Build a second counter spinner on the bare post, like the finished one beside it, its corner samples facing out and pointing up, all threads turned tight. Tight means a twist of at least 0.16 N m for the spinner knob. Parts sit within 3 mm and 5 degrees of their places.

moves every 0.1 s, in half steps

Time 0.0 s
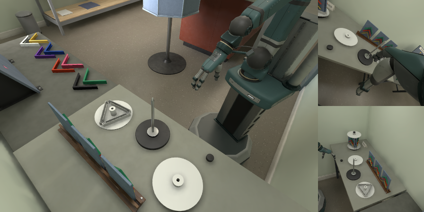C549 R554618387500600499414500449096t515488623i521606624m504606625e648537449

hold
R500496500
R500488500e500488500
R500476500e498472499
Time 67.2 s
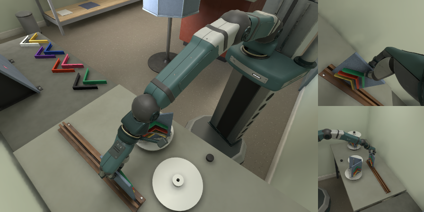C549 R469633296482598499436488424005t515534625i521554626m504554626e557556376

Rt502517493i499491495m500496496
Rt502519493i499489495m500495497
Rt502519493m500494497
Rt502517494i500488495m501493497
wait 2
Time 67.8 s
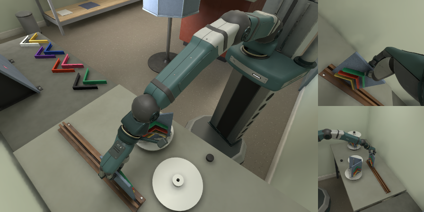C549 R469633296483598499436488424003t515536624i521554625m504555625e557556376

R500496500
hold
hold
hold
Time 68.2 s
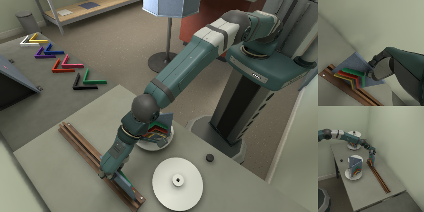C549 R469633296483598499436488424003t516536624i522554625m505555625e557556376

R499488502
R499474502
R502458501
R502450501
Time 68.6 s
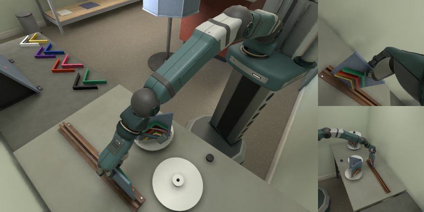C549 R469626296482598499436488424003t516536624i522554625m505555625e557553377

R500452500
R500466500
R500480500
hold
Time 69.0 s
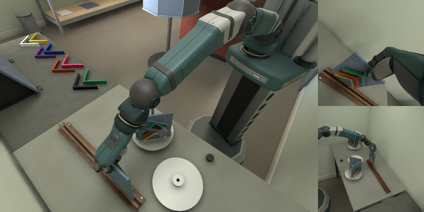C549 R469620296482598499436488424003t516536624i522554625m505555625e558549378

hold
hold
hold
hold
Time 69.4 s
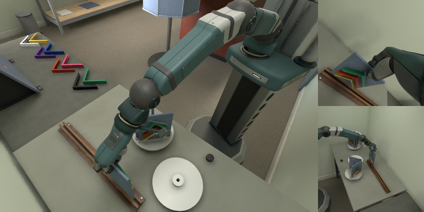C549 R469620296482598499436488424003t516536624i522554625m505555625e558549378

R502502501
hold
hold
hold
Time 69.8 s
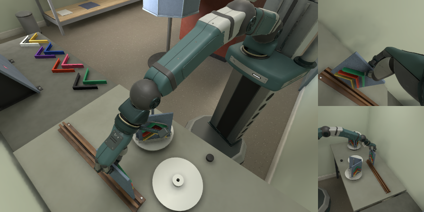C549 R469620296483598499436488424003t516536624i522554625m505555625e558549378

R501494503
R502490505
R504482511
R507474518500502500500
